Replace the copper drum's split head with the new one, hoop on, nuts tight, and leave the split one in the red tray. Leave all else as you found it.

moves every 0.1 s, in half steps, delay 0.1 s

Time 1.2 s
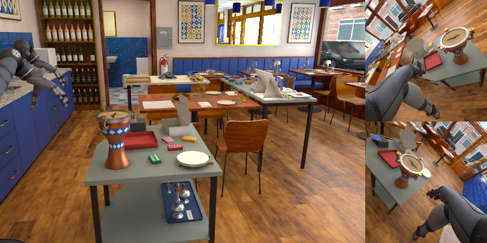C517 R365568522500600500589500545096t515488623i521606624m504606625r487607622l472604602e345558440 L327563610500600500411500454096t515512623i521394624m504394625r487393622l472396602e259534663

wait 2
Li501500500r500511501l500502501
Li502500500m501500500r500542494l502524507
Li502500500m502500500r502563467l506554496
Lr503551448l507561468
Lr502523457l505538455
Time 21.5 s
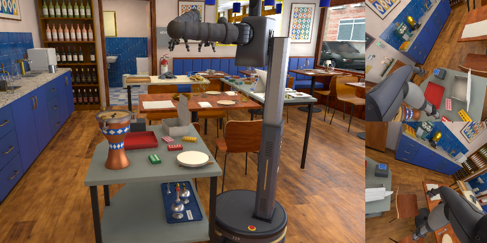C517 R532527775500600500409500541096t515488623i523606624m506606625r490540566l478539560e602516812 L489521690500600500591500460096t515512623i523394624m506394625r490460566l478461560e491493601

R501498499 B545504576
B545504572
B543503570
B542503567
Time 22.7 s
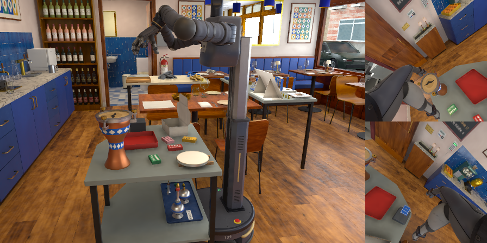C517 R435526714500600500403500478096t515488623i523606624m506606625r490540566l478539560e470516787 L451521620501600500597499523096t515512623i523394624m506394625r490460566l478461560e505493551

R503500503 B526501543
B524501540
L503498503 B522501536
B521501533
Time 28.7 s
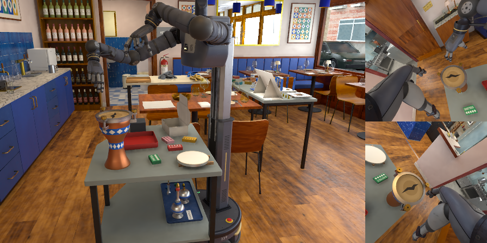C517 R390565606488599500548505412096t515488623i523606624m506606625r490540566l478539560e422533690 L448521586500600500588500548096t515512623i523394624m506394625r490460566l478461560e517493535

R513494496501500486500
R509494498500500492500
hold
hold
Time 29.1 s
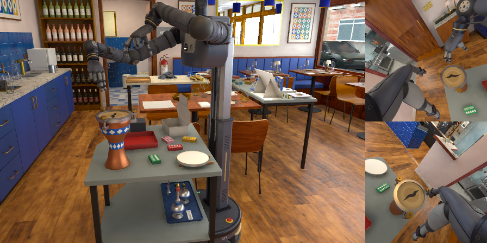C517 R394563605500600500547500412096t515488623i523606624m506606625r490540566l478539560e422533688 L448521586500600500588500548096t515512623i523394624m506394625r490460566l478461560e517493535

hold
R500502500t500507501i500489501m500493500 L499506501500506500500t500493501i500511501m500508500
R500506500t500512501i500485501m500488500 L497514503500512500500t500488501i500515501m500512500
R500510500t500512501i501487500m500488500 L497526503500522500500t500488501i501513500m500512500
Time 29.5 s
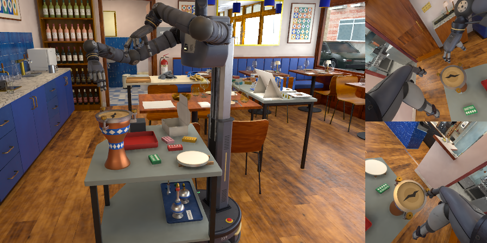C517 R394564605500600500547500412088t515494624i523595626m506600625r490540566l478539560e422533688 L448522586500600500590500544088t515506624i523405626m506401625r490460566l478461560e518494535

R500510500t500512500i501489500m500488500 L496534504500530500500t500488500i501511500m500512500
R500512500t500512500i500488500m500488500 L494540505500534500500t500488500i500512500m500512500
R500514500t500513500i500488500m500488500 L494542505500536500500t500487500i500512500m500512500
R501514501t500512500i500488500m500488500 L493542507500536500500t500488500i500512500m500512500
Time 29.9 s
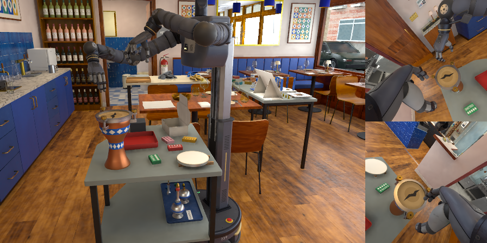C517 R394566605499600500547500412061t515508624i524582625m506586625r490540566l478539560e423533688 L447529587501600500597499524061t515492624i524418625m506414625r490460566l478461560e522498533

R501514501t500511500i500495500m500488500 L493542507501536501500t500489500i500505500m500511500
R499514501t500508500i500495500m500495500 L493542507501538501500t500492500i500505500m500505500
R500514500t500502500i500498500m500496500 L494542505500538500500t500498500i500502500m500504500
R500512500t500498500i500499500m500499500 L494542505500536500500t500502500i500501500m500501500
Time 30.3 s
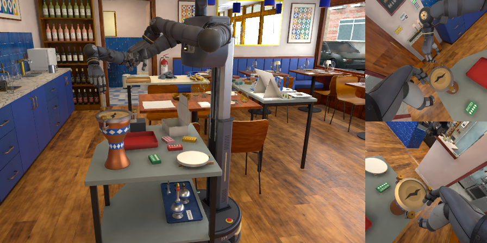C517 R394569605500600500547500412038t515520624i524573625m506574625r490540566l478539560e423535688 L445540589501600500600499493038t515480624i524427625m506426625r490460566l478461560e527505532

R500512500t500506499i499496499m500495499r500500499l501500499 L491542505501536501500t500494499i500504499m500505499r500500499l501500499
R500514500t500502500i500499500m500499500 L493542507501536501500t500498500i500501500m501501500r500500499e508514500
R500514500t500507499i500496500m500497499 L493542507499536501500t500493499i500503500m500503499e507514499
R501514501t500499500i500502500m500501500 L493542507499538501500t500501500i500498500m500499500r500500501e501516501
